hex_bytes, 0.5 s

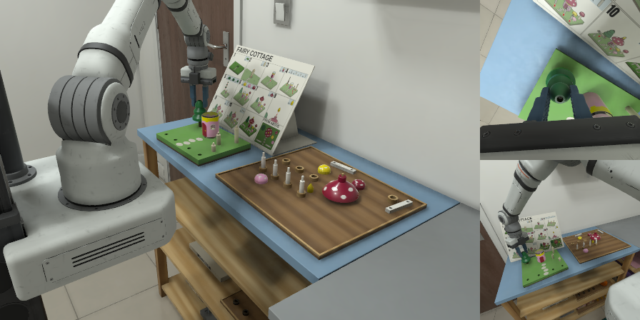R -136 432 1332, 0 100 0, 96 0 -27, 30. Base. Camera 1342, 0 44 90, 100 -1 0

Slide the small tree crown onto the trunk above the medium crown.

8038007F9800800800951800800800
